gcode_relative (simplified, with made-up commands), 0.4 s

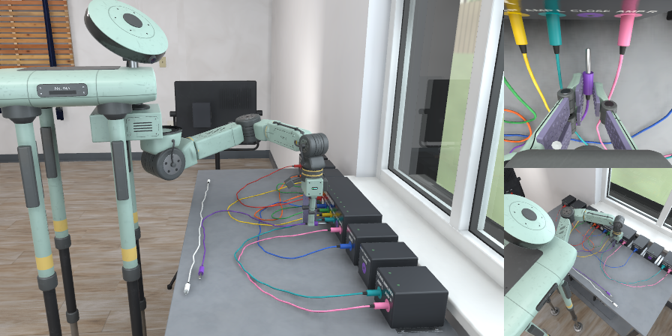R 667 -203 58, 0 0 -100, -18 -98 0, 12. Base. Camera 183 -1354 597, 24 93 -29, 97 -25 0

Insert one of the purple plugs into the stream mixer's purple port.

G91 G1 X8.9 Y-1.8 Z-2.9 A0.0 B0.0 C0.0 S0.0
